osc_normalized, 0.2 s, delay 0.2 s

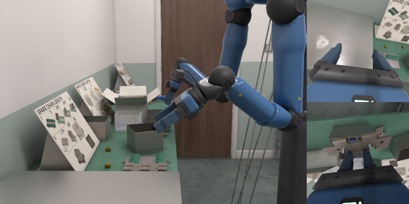R 356 -535 162, 36 0 -93, 1 100 0, 31. L 485 286 266, 81 -9 -58, -11 -99 0, 94. Base. Camera 578 1210 512, -8 -98 -19, -100 8 -1

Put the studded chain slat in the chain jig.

[0.000, 0.000, 0.000, 0.000, 0.000, 0.000, 1.00, 0.000, 0.000, 0.000, 0.000, 0.000, 0.000, -1.00, -0.022, 0.285, 0.059]
